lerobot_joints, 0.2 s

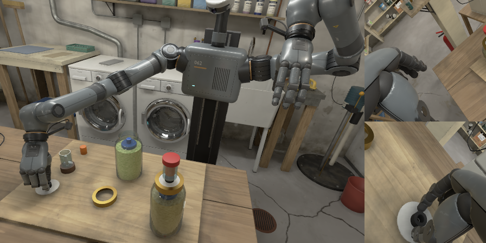R joints 50 45 -26 48 75 -61 -36, 727 -401 38, 0 0 -100, 86 50 0, 14, tips 17 24 124, 25 64 125, 6 44 75, -13 40 66. L joints 87 87 -51 99 -91 85 -145, 545 226 403, 0 0 -100, -100 0 0, 96, tips 17 13 122, 29 -106 123, 6 -107 125, -18 -107 121. Torso joints 613. Base. Camera 1100 114 563, -86 -20 -46, -28 96 9
{"right_j1.pos": 50.1, "right_j2.pos": 44.7, "right_j3.pos": -25.8, "right_j4.pos": 47.8, "right_j5.pos": 74.9, "right_j6.pos": -61.1, "right_j7.pos": -36.0, "right_grip.pos": 14, "right_thumb_x.pos": 16.7, "right_thumb_y.pos": 23.6, "right_thumb_z.pos": 123.9, "right_index_x.pos": 25.0, "right_index_y.pos": 64.0, "right_index_z.pos": 125.2, "right_middle_x.pos": 5.6, "right_middle_y.pos": 43.6, "right_middle_z.pos": 74.5, "right_ring_x.pos": -13.1, "right_ring_y.pos": 40.1, "right_ring_z.pos": 66.3, "left_j1.pos": 86.8, "left_j2.pos": 86.6, "left_j3.pos": -51.5, "left_j4.pos": 99.2, "left_j5.pos": -91.1, "left_j6.pos": 85.1, "left_j7.pos": -144.8, "left_grip.pos": 100, "left_thumb_x.pos": 16.9, "left_thumb_y.pos": 12.6, "left_thumb_z.pos": 122.0, "left_index_x.pos": 29.1, "left_index_y.pos": -106.0, "left_index_z.pos": 123.5, "left_middle_x.pos": 5.6, "left_middle_y.pos": -106.9, "left_middle_z.pos": 124.6, "left_ring_x.pos": -18.0, "left_ring_y.pos": -107.0, "left_ring_z.pos": 121.0, "t1.pos": 612.9, "forward.pos": 0.0, "left.pos": 0.0, "turn_left.pos": 0.0}

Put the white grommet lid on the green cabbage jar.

{"right_j1.pos": 50.2, "right_j2.pos": 44.7, "right_j3.pos": -25.8, "right_j4.pos": 47.6, "right_j5.pos": 74.8, "right_j6.pos": -61.1, "right_j7.pos": -36.0, "right_grip.pos": 10, "right_thumb_x.pos": 16.7, "right_thumb_y.pos": 26.7, "right_thumb_z.pos": 123.4, "right_index_x.pos": 24.5, "right_index_y.pos": 57.3, "right_index_z.pos": 123.7, "right_middle_x.pos": 5.6, "right_middle_y.pos": 43.6, "right_middle_z.pos": 74.3, "right_ring_x.pos": -13.1, "right_ring_y.pos": 40.1, "right_ring_z.pos": 66.2, "left_j1.pos": 86.8, "left_j2.pos": 86.5, "left_j3.pos": -51.5, "left_j4.pos": 99.2, "left_j5.pos": -91.2, "left_j6.pos": 85.1, "left_j7.pos": -144.8, "left_grip.pos": 100, "left_thumb_x.pos": 16.8, "left_thumb_y.pos": 12.6, "left_thumb_z.pos": 122.0, "left_index_x.pos": 29.1, "left_index_y.pos": -106.0, "left_index_z.pos": 123.5, "left_middle_x.pos": 5.6, "left_middle_y.pos": -106.9, "left_middle_z.pos": 124.6, "left_ring_x.pos": -18.0, "left_ring_y.pos": -107.0, "left_ring_z.pos": 121.0, "t1.pos": 612.9, "forward.pos": -0.2, "left.pos": 0.0, "turn_left.pos": 0.0}
